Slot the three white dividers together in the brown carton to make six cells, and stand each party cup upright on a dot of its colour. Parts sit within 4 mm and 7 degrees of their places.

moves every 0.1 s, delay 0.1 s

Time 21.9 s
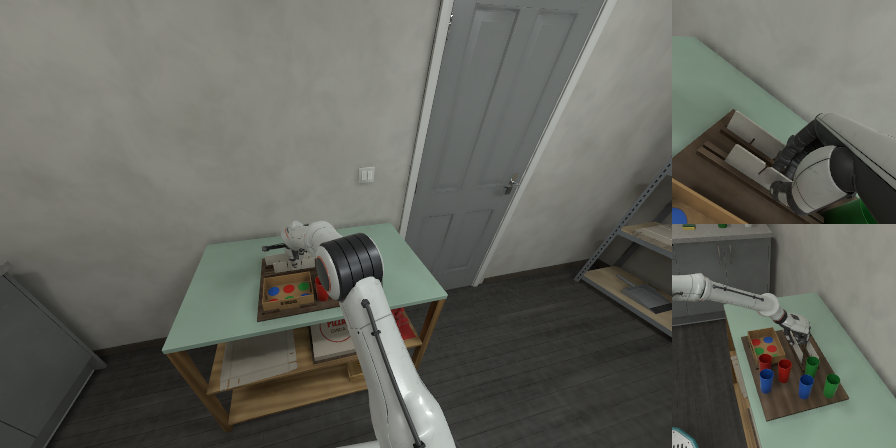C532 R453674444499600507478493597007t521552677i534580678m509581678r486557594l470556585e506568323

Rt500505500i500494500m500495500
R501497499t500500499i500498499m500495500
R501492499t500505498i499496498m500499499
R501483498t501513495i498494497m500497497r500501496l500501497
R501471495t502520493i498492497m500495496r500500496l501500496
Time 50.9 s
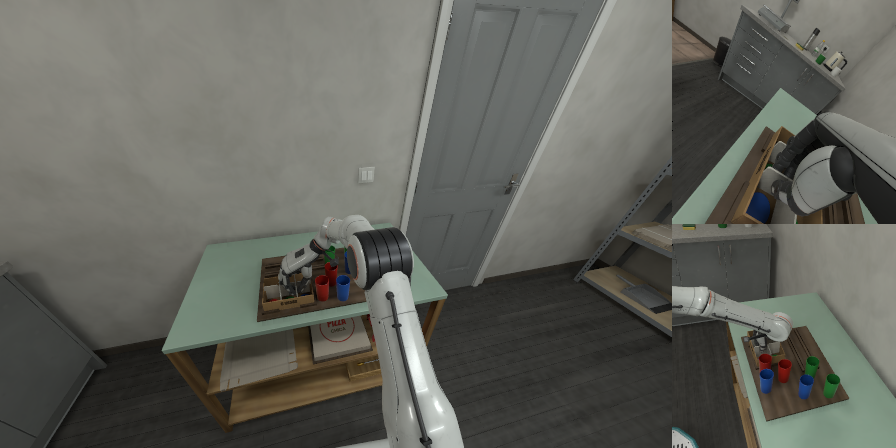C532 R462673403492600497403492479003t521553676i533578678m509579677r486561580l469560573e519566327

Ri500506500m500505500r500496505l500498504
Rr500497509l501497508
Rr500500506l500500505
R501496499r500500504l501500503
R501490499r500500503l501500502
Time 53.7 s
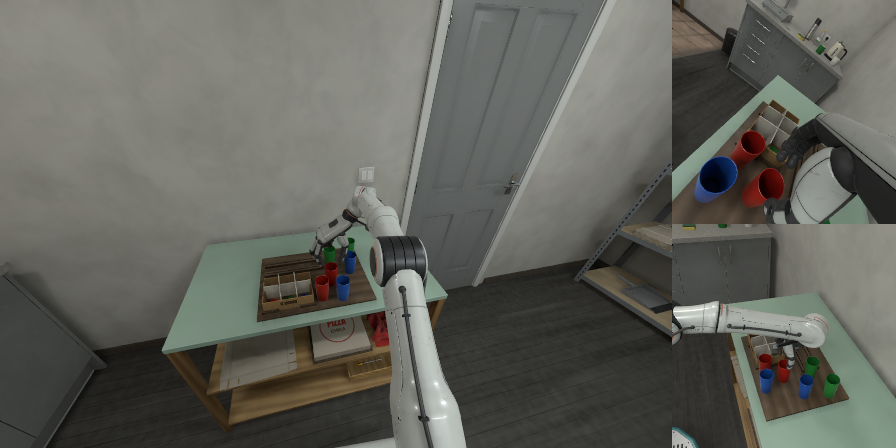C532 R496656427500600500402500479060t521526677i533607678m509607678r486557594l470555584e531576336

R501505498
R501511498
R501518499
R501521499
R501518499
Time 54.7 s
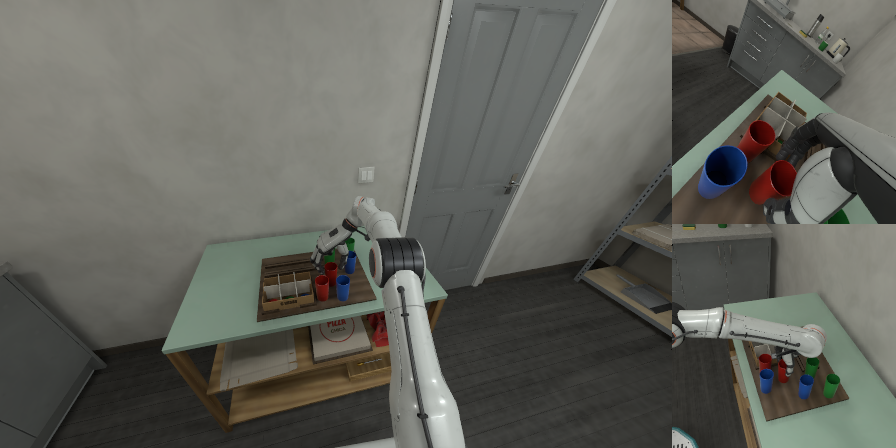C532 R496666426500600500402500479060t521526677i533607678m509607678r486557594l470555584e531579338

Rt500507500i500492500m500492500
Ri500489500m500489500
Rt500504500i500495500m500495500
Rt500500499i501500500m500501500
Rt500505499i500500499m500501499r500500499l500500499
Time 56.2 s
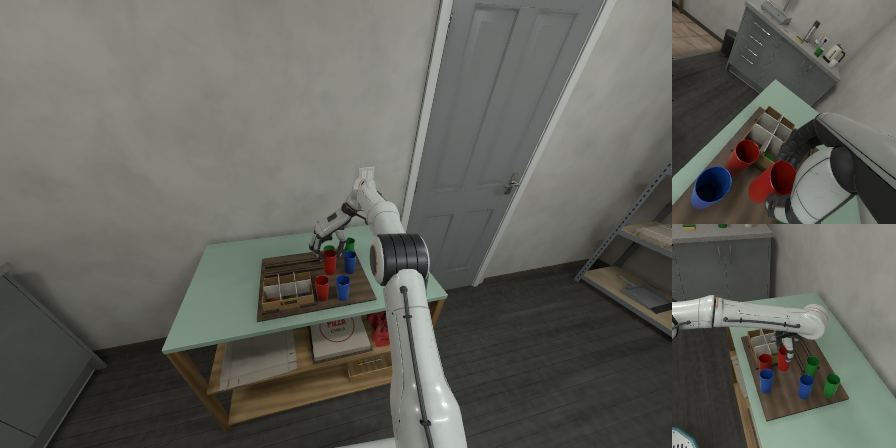C532 R493646425500600500402500479046t522532677i534600678m509600678r486558583l470558575e531574335

R458477478
R453489475r500502498l500501499
R451494474
R452497475
R452498475r499502499
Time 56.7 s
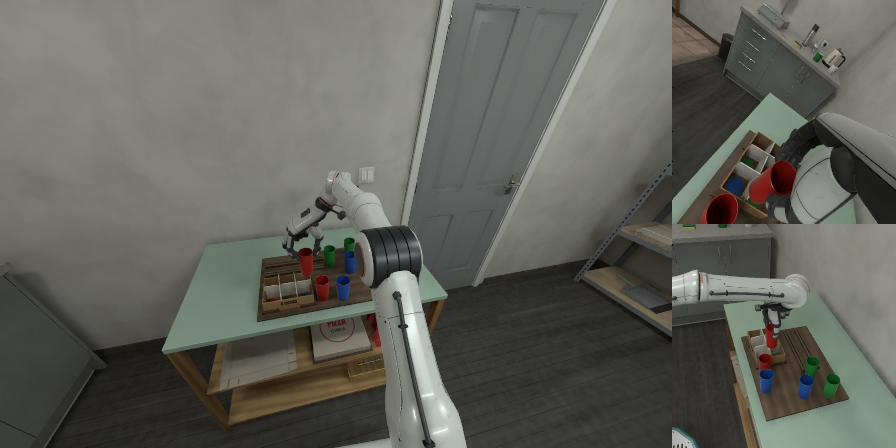C532 R472637415501600500402501479046t522532677i534600678m509600678r486560580l469559573e523564326

R451501474
R452503475
R456508477
R460513478
R474516485
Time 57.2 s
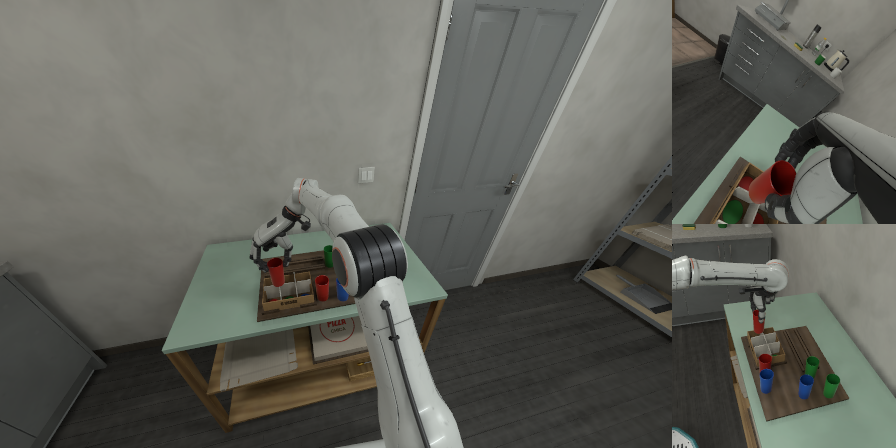C532 R444640401501600500402501479046t522532677i534600678m509600678r485561579l469559572e513560319

R488514493
R498508498
hold
hold
hold
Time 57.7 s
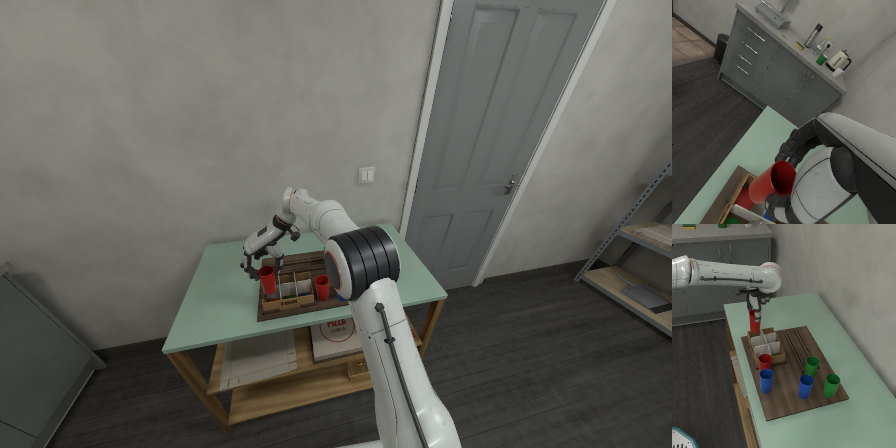C532 R438645398501600500402501479046t522532677i534600678m509600678r485561579l469559572e510560317

hold
hold
R502499500
R503499500
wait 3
R501504499
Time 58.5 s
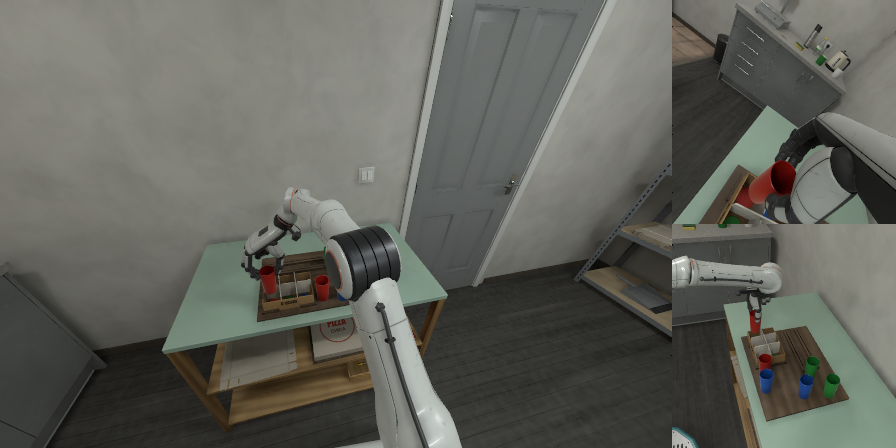C532 R439645398500600500402500479046t522532677i534600678m509600678r485561579l469559572e511560317

R500511498
R500523498501499500500
R500531498
R501534498501500500500
R502531498
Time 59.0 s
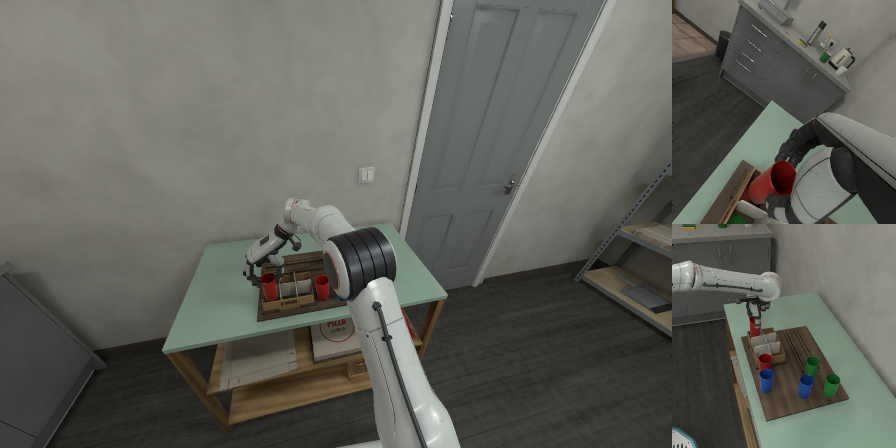C532 R438656398501600501402501478046t522532677i534600678m509600678r485561579l469559572e510561319

R501521499
R501512499t500506499i500497499m500497499
R501505499t500502500i500499500m500499500
Rt500499500i500501500m500501500
Rt500499500i500501500m500502500
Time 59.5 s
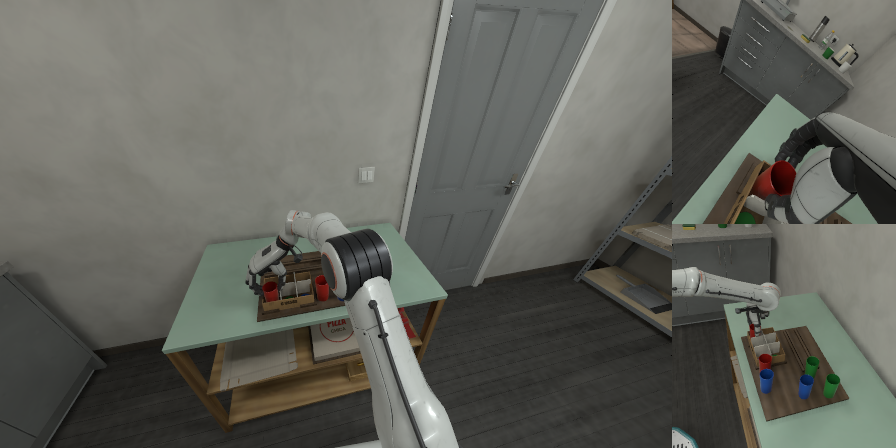C532 R438665398501600501402501478046t522532677i534600678m509600678r485561579l469559572e509564321

Rt500498500i500502500m500502500
Rt500498500i500503500m500503500
Rt500495500i500505500m500505500r500499502l500499502
Rr500500505l500500504
Ri500503500m500503500r500497508l500499505
Rr500499504l501497508
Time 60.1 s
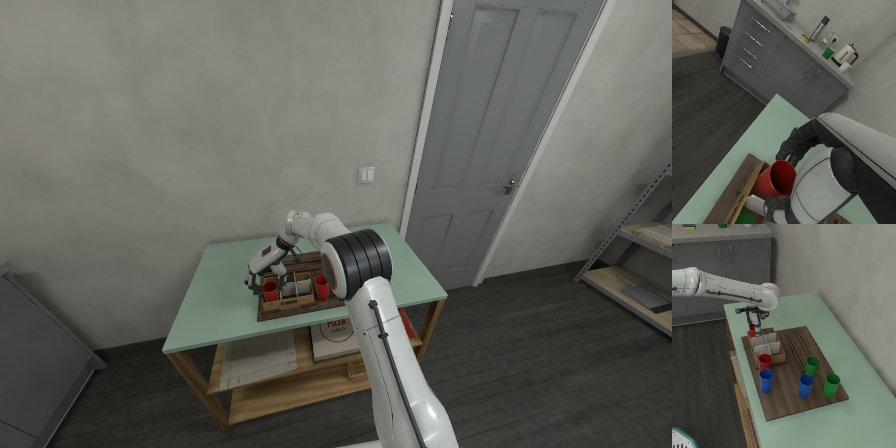C532 R438665398501600501402501478058t521527677i534606678m509606678r486560582l468559574e509563321

Rr500496506
Rr500498507l501499503
Rl501500502
Rr500500503l501500502
hold
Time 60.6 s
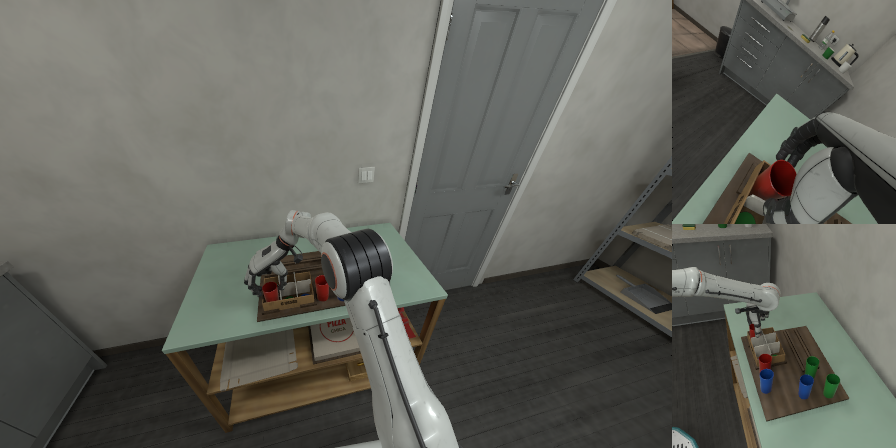C532 R438665398501600501402501478060t521526677i534607678m509607678r486557593l469556582e509563321

R501497500r500500501l501499502
R501491500
R502483499
R502473499
R505468502500501500500
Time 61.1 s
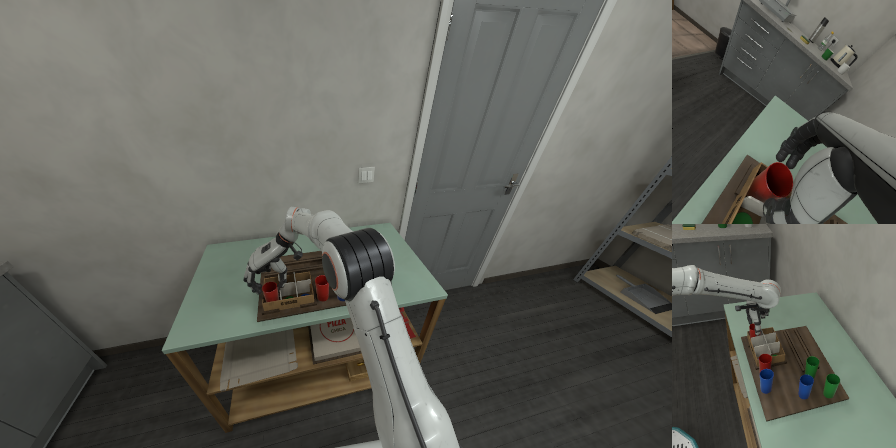C532 R439661398501600501402501478060t521526677i534607678m509607678r486557594l470555585e509563320

R516473509500503500500
R530481517500505500500
R540489523499507500500
R545494526499507500500
R547497527499507500500
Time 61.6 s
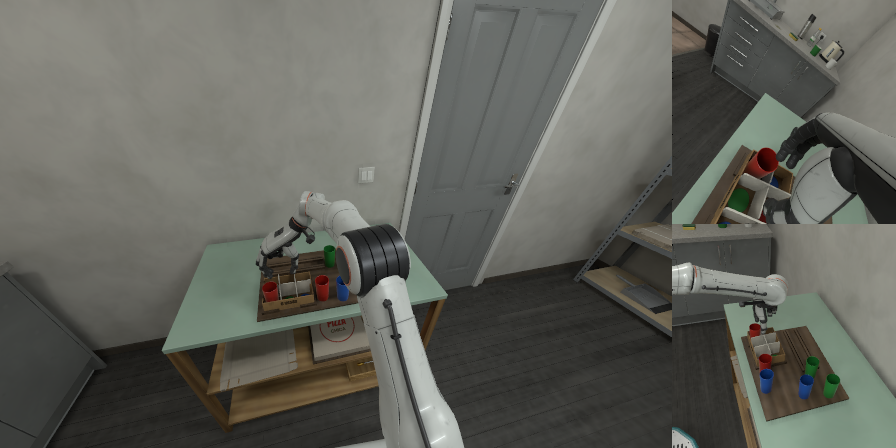C532 R449650405501600501401501485060t521526677i534607678m509607678r486557594l470555585e515560319

R548498527500507500500
R547499527500507500500
R548499527500507500500
R547499527500507499500
R547499527500507499500
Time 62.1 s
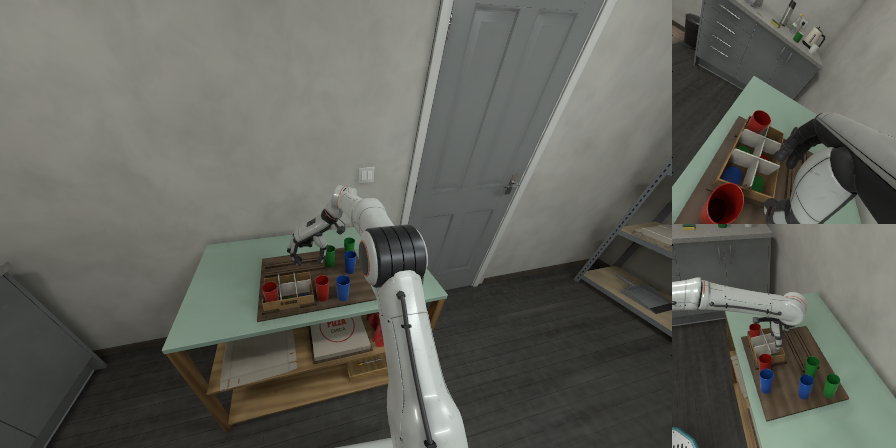C532 R477649421500600500400500500060t521526677i534607678m509607678r486557594l470555585e524563325

R547500527500507500500
R547500528500507500500
R547500527501507499500
R547502527501507499500
R544505525500507499500
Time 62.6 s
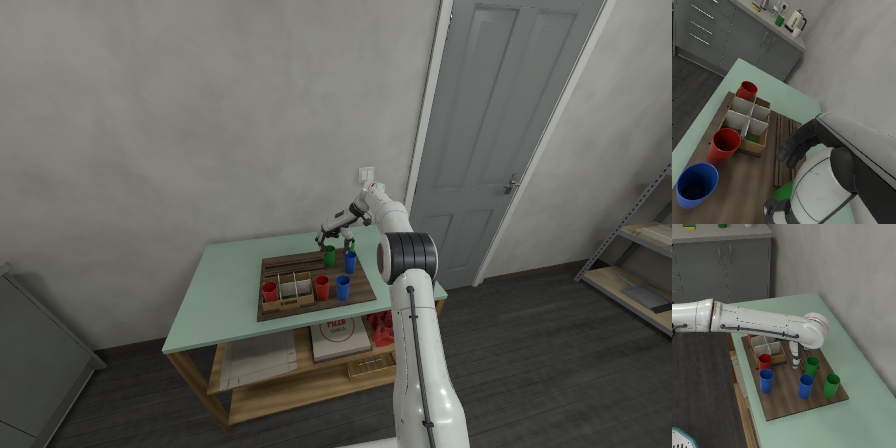C532 R502650436500600500401500513060t521526677i534607678m509607678r486557594l470555585e534572334

R539509523500507500500
R527512516501505500500
R514512508501503499500
R504507502
R501501500
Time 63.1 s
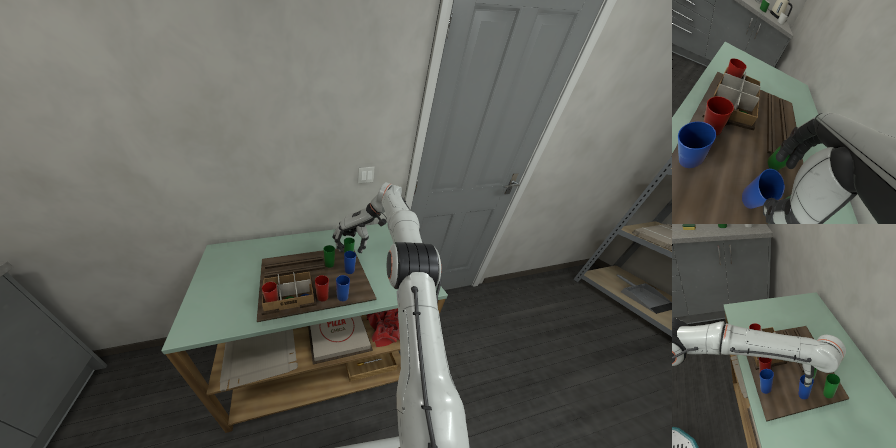C532 R517655445500600499402500522060t521526677i534607678m509607678r486557594l470555585e542584341

hold
hold
hold
hold
R499499498
R498499498
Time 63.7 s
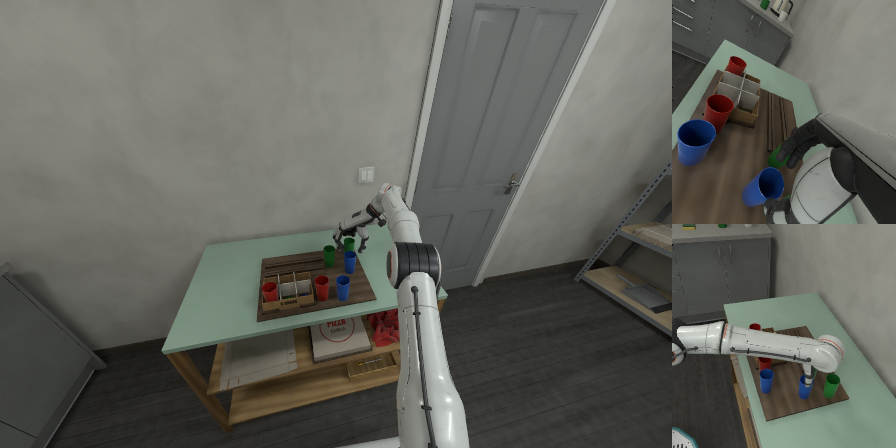C532 R518655446501600500402501522060t521526677i534607678m509607678r486557594l470555585e542584341

hold
hold
hold
R501504499
R501511499
R501519499
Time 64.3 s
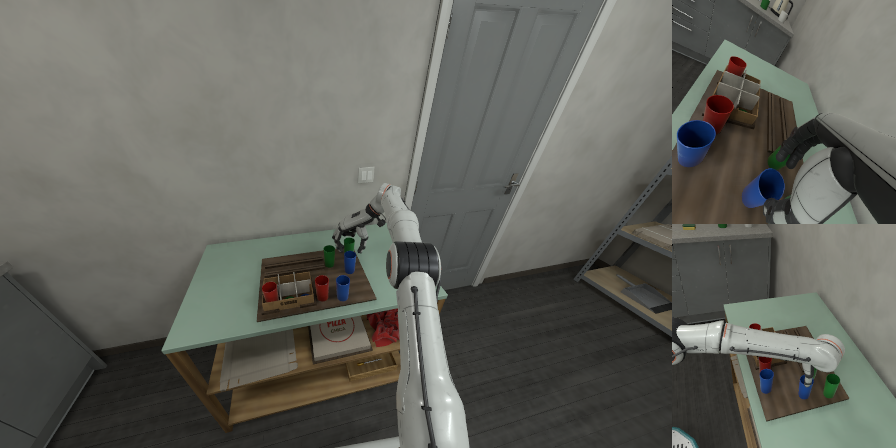C532 R517656446501600500402501522060t521526677i534607678m509607678r486557594l470555585e541583340

R501522499
R500518498
R500511498
R500503499
hold
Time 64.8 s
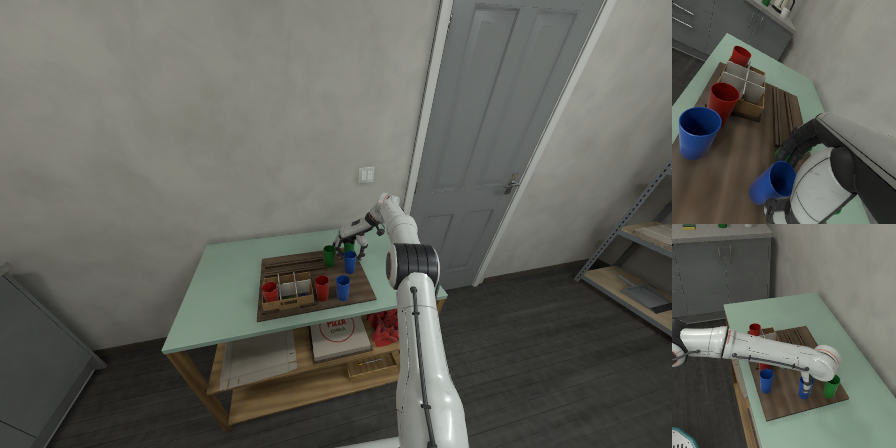C532 R517665445500600499402501522060t521526677i534607678m509607678r486557594l470555585e542585341

R500499499t500503500i500497500m500498500
Rt500509500i500492500m500492500
Rt500502500i499500500m500499500
Rt500505500i499498500m500498500r500501498l500501498
Rt500499500i500496500m500497500r500501500l500501500
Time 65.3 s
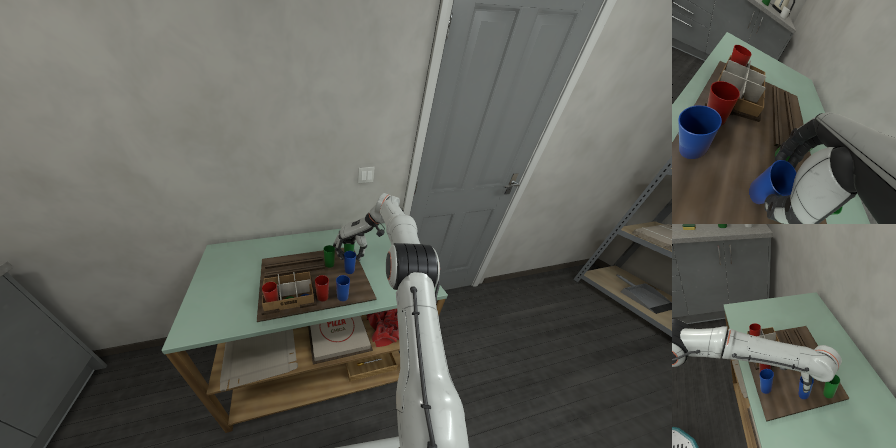C532 R517666445501600500402501522051t521530677i533603678m509603678r486557594l470555585e542585341

Ri500495500
Ri500495500m500495500
Rt500503500i500500499m501500500
Rt501508499i500499500m500500499r500500498l501500499
Rt501512498i500498499m500498499r500500496l501500496
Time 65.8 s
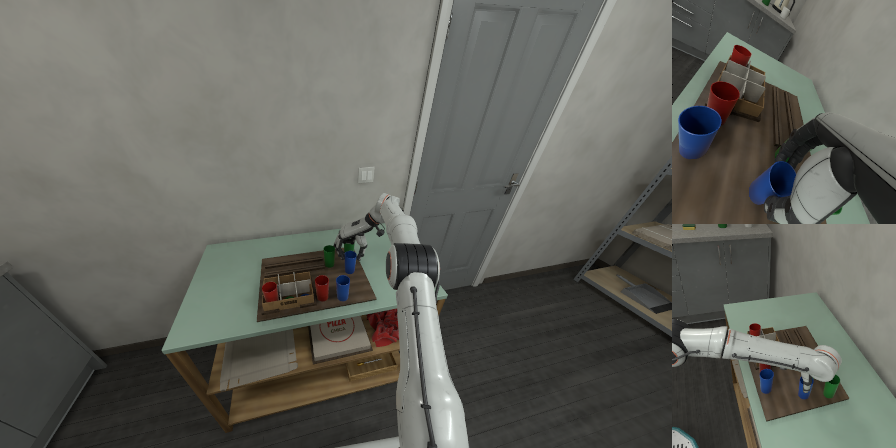C532 R517666445500600500402501522048t521530677i533599678m509600678r486557594l470556585e541585341

R500498499t501510498i500496500r500500496
R500491499i499494499m500495499r500500496l501501496
R499482499t500507499r500500496l501501496
R494468496r500500496
R485459493t500508499r500501496l500501497
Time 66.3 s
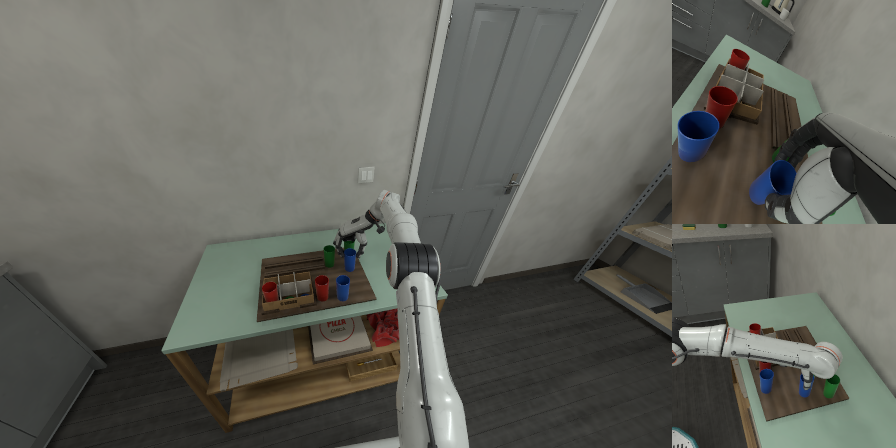C532 R517661445500600500402500522046t522532677i533600678m509600678r486557588l470557579e541584341

R472461488i500496499r500501496l500501497
R460469483
R452481480r500501496l500501497
R449489480
R450495479
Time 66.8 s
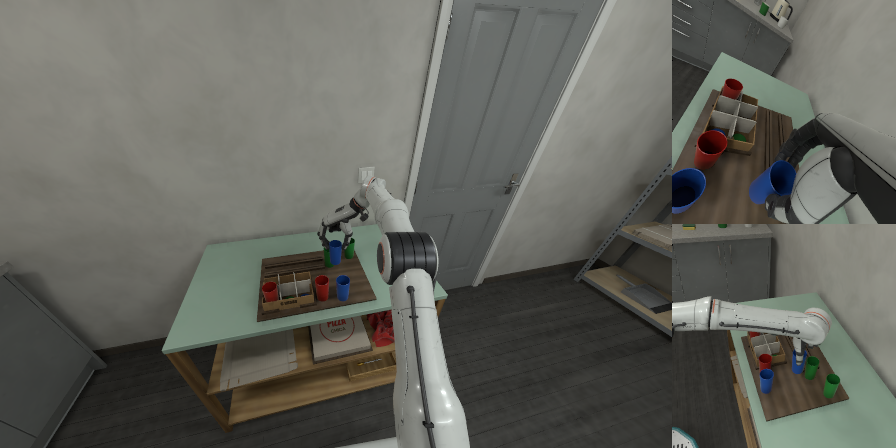C532 R500646439501600500402501522046t521532677i534599678m509600678r486558583l470558575e534572333

R450497479r499502498l500501498
R449498479
R449499479
R450499479
R450499479
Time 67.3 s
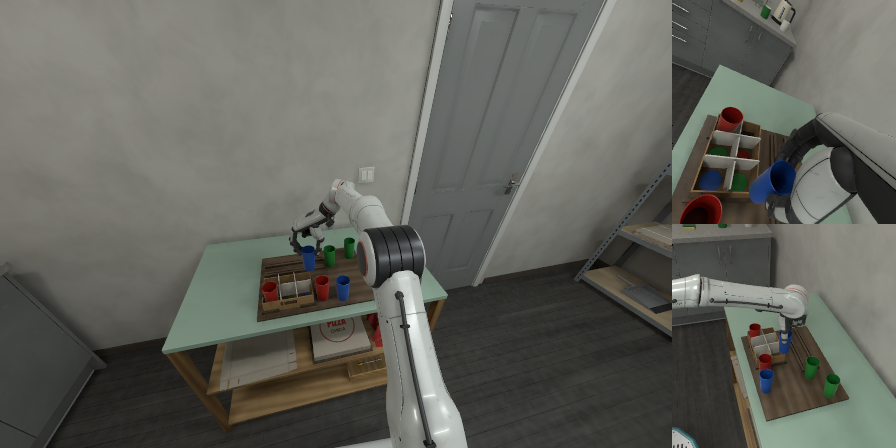C532 R470645427501600500402501522046t521532677i534599678m509600678r486560580l469560572e524563325

R449499479
R450498480
R452499480
R455498481
R468498486
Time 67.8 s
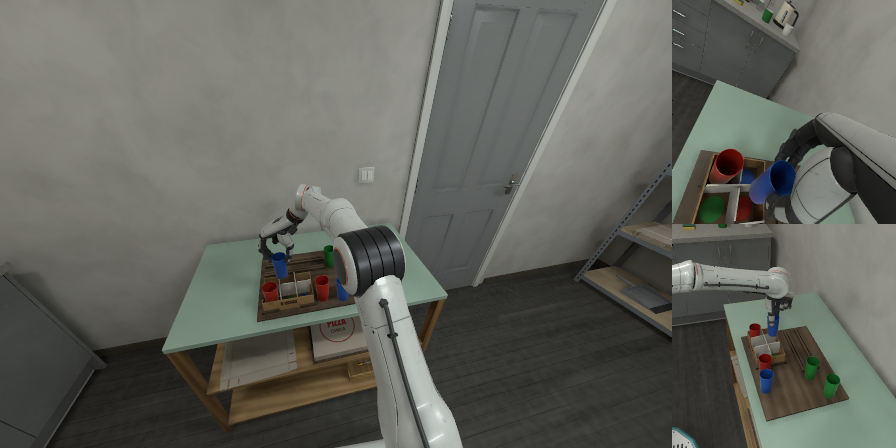C532 R443645417501600500402501522046t521532677i534599678m509600678r486560580l469560572e514561320

R480498491
R492499496500500502500
hold
hold
hold
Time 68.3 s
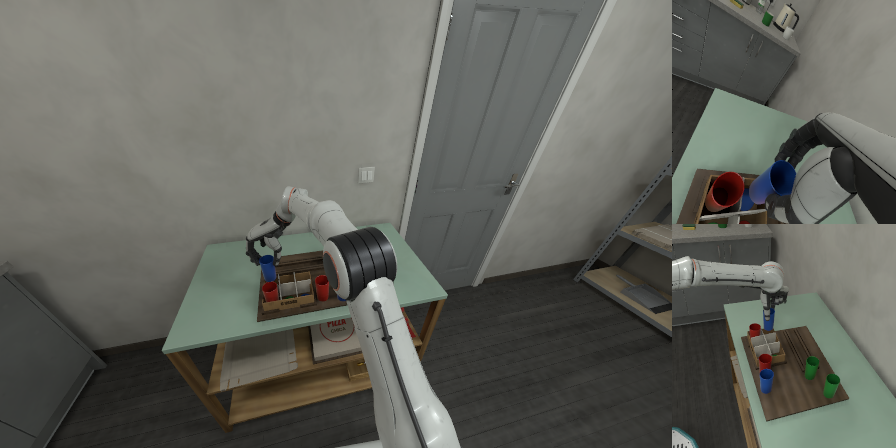C532 R434645414500600500402500522046t521532677i534599678m509600678r486560580l469560572e510561319

Rt502509499r500501499
hold
R502498499
R503498499
hold
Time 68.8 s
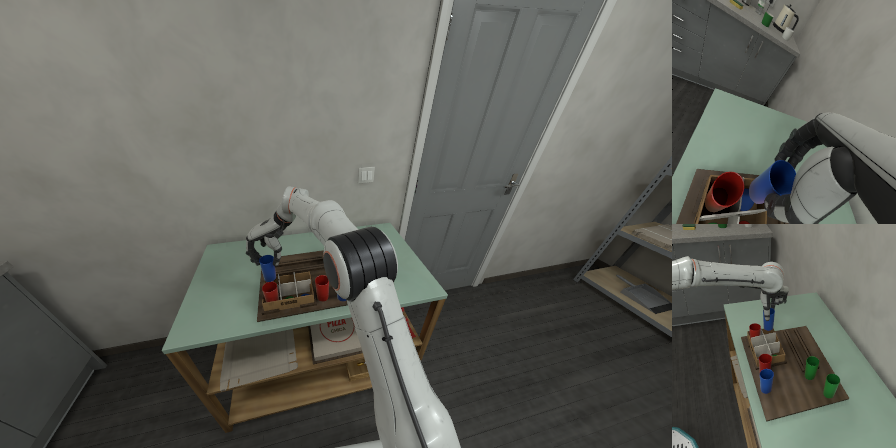C532 R435645414500600500402500522046t522532677i534599678m509600678r486561579l469560572e510561319

hold
hold
R501504500
R501511500500500499500
R501523499
R500531498
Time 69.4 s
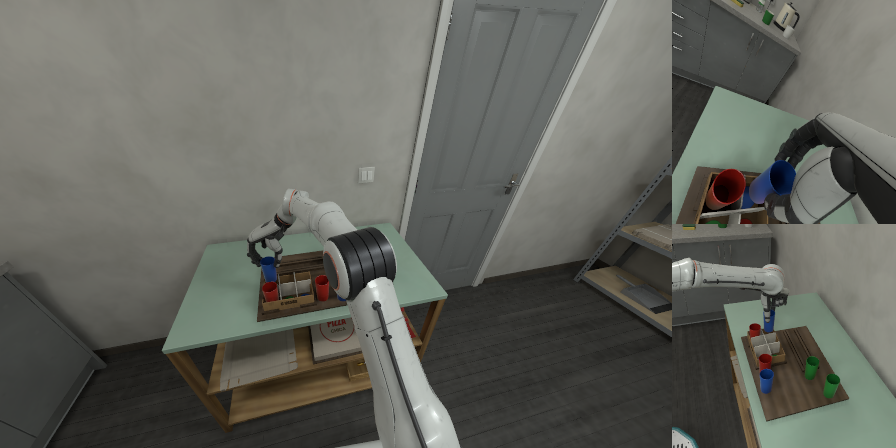C532 R435648414501600500402501522046t522532677i534599678m509600678r486561579l469560572e510562319

R501535499
R501530500t500509498
R501523499
R501513499t500506498i499497499m500497499
R501504499t500502500i500499500m500499500
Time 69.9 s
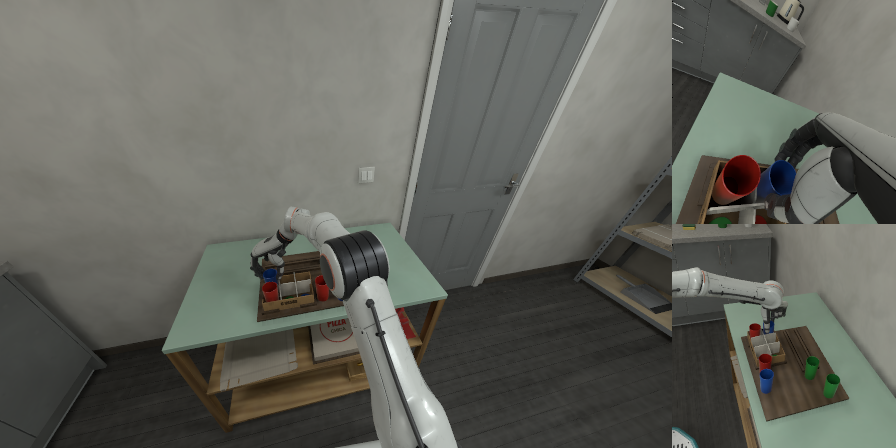C532 R435664414501600499402501522046t522532677i534600678m509600678r486561579l469560572e508566322

Rt500499500i500501500m500501500
R501499499i500502500m500502500
Rt500499500i500502500m500502500
Rt500498500i500503500m500503500
Rt500494500i500505500m500505500r500499502l500499502
Rt500495500l501496504
